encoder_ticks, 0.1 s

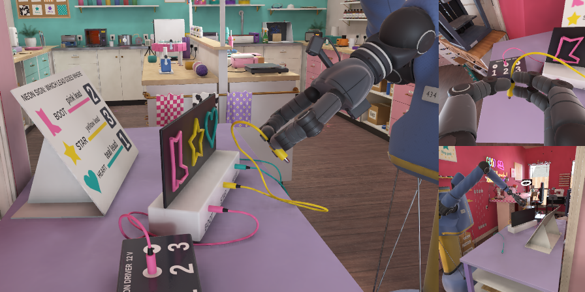R joints 136 -13 -123 92 -68 -7 -50, 873 216 211, 80 -15 -58, -36 -90 -26, 1, tips 0 -13 158, 15 10 160, -15 12 160. Torso joints 504. Base. Camera 1203 697 391, -43 -85 -30, -89 46 -1
3590,1906,651,3094,1276,1968,1482,1,0,-13,158,15,10,160,-15,12,160,504,0,0,2048

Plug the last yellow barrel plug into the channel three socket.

3553,1887,607,3082,1262,1827,1374,0,0,1,149,15,-3,153,-15,-1,153,504,0,0,2048
